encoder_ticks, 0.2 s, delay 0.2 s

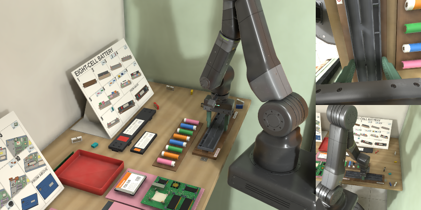R joints 6 36 124 0 20 -112, 343 -94 33, 0 0 -100, 96 27 0, 58. Torso joints 456. Base. Camera -291 1043 842, 56 -67 -49, -77 -64 -1
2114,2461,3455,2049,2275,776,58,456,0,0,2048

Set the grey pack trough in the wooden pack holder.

2112,2473,3457,2046,2260,780,49,456,0,0,2048
